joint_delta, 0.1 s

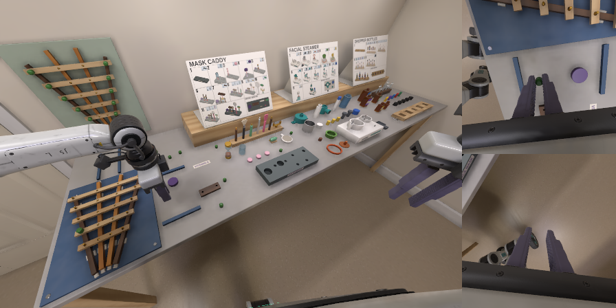R joints 74 103 -64 122 98 -97 -121, 290 -462 198, 1 0 -100, -62 -79 0, 30. L joints 89 41 -99 105 -93 81 -6, 445 172 82, 0 -1 -100, 94 34 0, 14. Torso joints 350. Base. Head -7 45. Camera 151 -11 542, 70 -9 -71, -13 -99 0

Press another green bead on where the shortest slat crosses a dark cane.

L513593504562508516467486 B500500500
